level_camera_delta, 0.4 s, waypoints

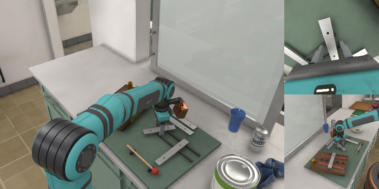R 90 827 870, 0 100 1, -24 -1 97, 51. Camera 865, 1 59 81, 100 -1 0

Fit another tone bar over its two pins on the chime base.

R500497500500500500449
